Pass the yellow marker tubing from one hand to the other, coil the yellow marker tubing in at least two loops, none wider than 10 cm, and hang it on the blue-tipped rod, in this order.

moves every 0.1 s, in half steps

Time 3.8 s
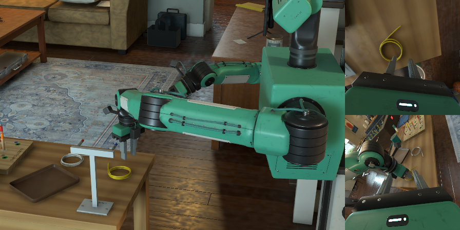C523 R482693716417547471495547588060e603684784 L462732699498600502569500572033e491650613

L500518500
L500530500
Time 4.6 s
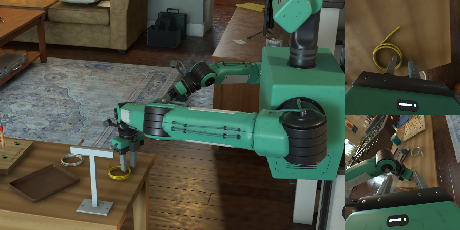C523 R482693716417547471495547588060e603684784 L461745700498600502569500572033e494659617

L501510499
hold
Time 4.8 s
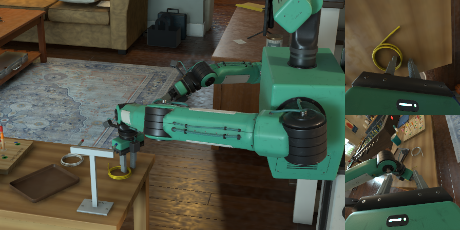C523 R482692716417547471495547588060e603684784 L461745700498600502569500572033e494659617

hold
hold
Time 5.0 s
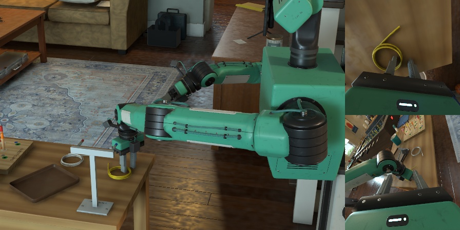C523 R482693716417547471495547588060e603684784 L461745700498600501569500572033e494659617

hold
L501504499
L501502499500502500467
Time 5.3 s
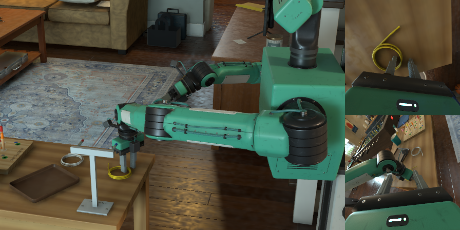C523 R482693716417547471495547588060e603684784 L461745700498600501569500572033e494659617

L501500499
hold
